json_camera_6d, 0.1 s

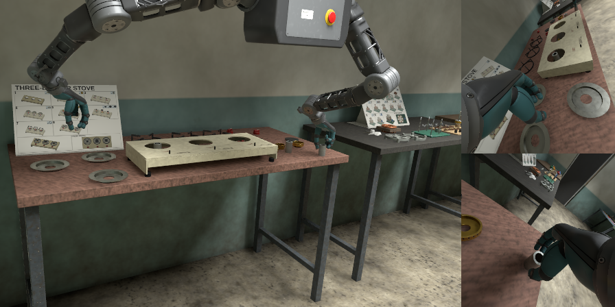R 428 -36 1846, -7 96 27, 87 -8 48, 44, tips 15 17 124, 24 76 125, 7 76 125, -10 40 66. L -531 -97 1367, -6 96 27, -45 22 -87, 27, tips 15 -26 125, 23 -68 125, 6 -68 125, -10 -40 66. Base. Camera 490, 6 -96 -27
{"right": {"position": [0.428, -0.036, 1.846], "rotation": [-0.486, -0.268, 0.832, 0.872, -0.077, 0.484], "gripper": 0.044, "thumb": [0.015, 0.017, 0.124], "index": [0.024, 0.076, 0.125], "middle": [0.007, 0.076, 0.125], "ring": [-0.010, 0.040, 0.066]}, "left": {"position": [-0.531, -0.097, 1.367], "rotation": [0.892, 0.169, -0.420, -0.449, 0.218, -0.866], "gripper": 0.027, "thumb": [0.015, -0.026, 0.125], "index": [0.023, -0.068, 0.125], "middle": [0.006, -0.068, 0.125], "ring": [-0.010, -0.040, 0.066]}, "base": [0.000, 0.000, 0.000]}

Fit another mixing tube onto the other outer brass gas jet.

{"right": {"position": [0.428, -0.036, 1.846], "rotation": [-0.486, -0.268, 0.832, 0.872, -0.077, 0.484], "gripper": 0.035, "thumb": [0.015, 0.022, 0.124], "index": [0.024, 0.071, 0.125], "middle": [0.007, 0.071, 0.125], "ring": [-0.010, 0.040, 0.065]}, "left": {"position": [-0.531, -0.097, 1.367], "rotation": [0.892, 0.169, -0.420, -0.449, 0.218, -0.866], "gripper": 0.027, "thumb": [0.015, -0.026, 0.125], "index": [0.024, -0.068, 0.125], "middle": [0.006, -0.068, 0.125], "ring": [-0.010, -0.040, 0.066]}, "base": [0.000, 0.000, 0.000]}
